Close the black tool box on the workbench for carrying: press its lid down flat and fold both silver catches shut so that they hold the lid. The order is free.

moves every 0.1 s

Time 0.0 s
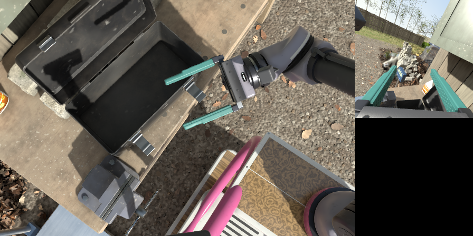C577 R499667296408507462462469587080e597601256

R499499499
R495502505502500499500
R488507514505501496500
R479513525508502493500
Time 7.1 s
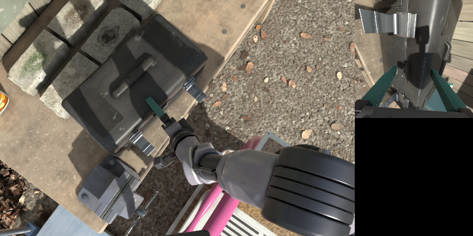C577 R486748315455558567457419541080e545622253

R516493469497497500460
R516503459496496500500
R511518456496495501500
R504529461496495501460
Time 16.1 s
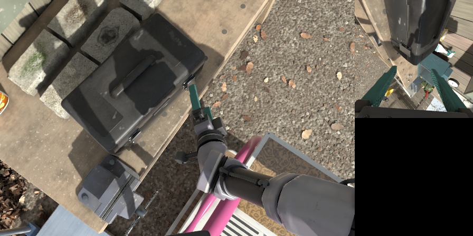C577 R515728318489555583453423544080e564609240

hold
hold
hold
hold
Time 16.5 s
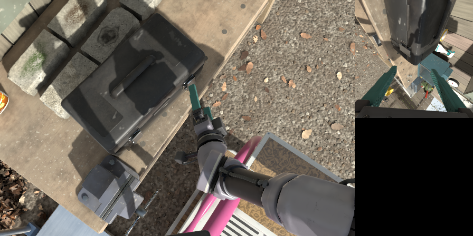C577 R515728318489554583453423544080e564609240

hold
hold
hold
hold
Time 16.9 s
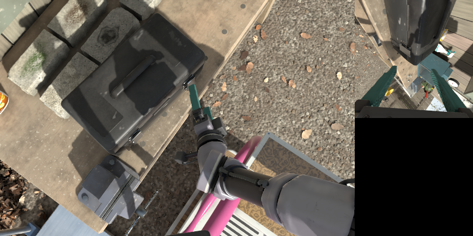C577 R515728318489554583453423544080e564609240

done
